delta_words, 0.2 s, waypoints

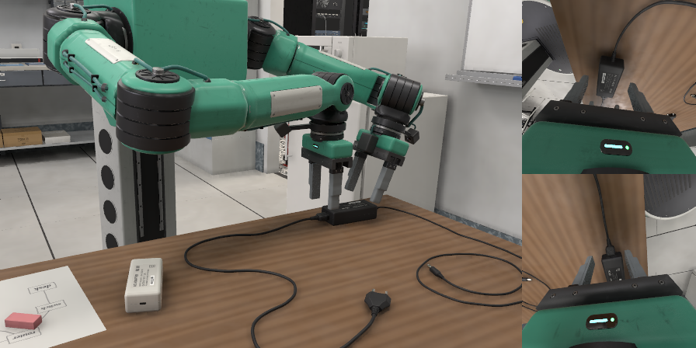R 130 303 913, 1 100 0, -43 0 90, 58. L 217 301 958, -32 94 -15, 44 0 -90, 76. Base. Camera 360, 1 27 96, 100 -2 0

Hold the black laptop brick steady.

R left 1 up 1 L left 1 up 1 B500500500
